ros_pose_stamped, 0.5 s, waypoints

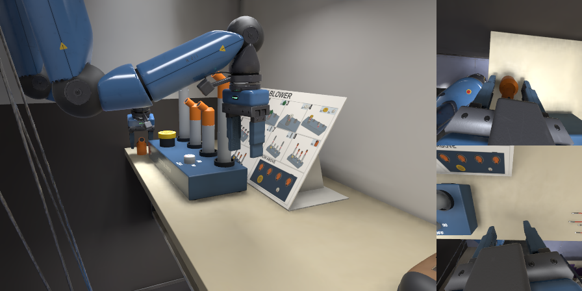R 434 -360 167, 3 -1 -100, -1 -100 1, 60. L 476 296 40, 11 33 -94, 95 -32 0, 58. Base. Camera 2 -846 330, 58 78 -24, 80 -60 1
right_pose: {position: {x: 0.4341, y: -0.3603, z: 0.1666}, orientation: {x: 1.000, y: -0.005, z: 0.014, w: 0.005}}
right_gripper: {position: 0.0600}
left_pose: {position: {x: 0.4760, y: 0.2963, z: 0.0397}, orientation: {x: -0.799, y: -0.576, z: -0.141, w: 0.103}}
left_gripper: {position: 0.0579}
base: {forward: 0.0000, left: 0.0000, turn_left: 0.000}

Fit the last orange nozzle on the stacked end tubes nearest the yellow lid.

right_pose: {position: {x: 0.4341, y: -0.3604, z: 0.1665}, orientation: {x: 1.000, y: -0.005, z: 0.014, w: 0.005}}
left_pose: {position: {x: 0.4759, y: 0.2966, z: 0.0204}, orientation: {x: -0.796, y: -0.580, z: -0.140, w: 0.104}}
left_gripper: {position: 0.0344}
